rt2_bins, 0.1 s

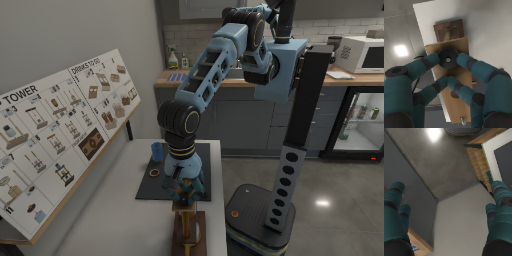R 379 -160 478, 0 0 -100, 0 100 0, 112, tips 19 -66 131, 19 66 131, -19 66 131, -19 -66 131. L 82 733 312, 0 -1 -100, 94 33 -1, 20, tips 19 18 129, 19 -18 131, -19 -5 130, -19 4 130. Base. Camera -142 1022 719, 49 -71 -50, -84 -55 -3

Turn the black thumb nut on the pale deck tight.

0 128 128 128 128 128 128 0 128 128 128 128 128 128 128 128 128 128 128 128 128 128 128 128 128 128 244 128 138 134 128 113 143 128 115 143 128 141 143 128 128 128
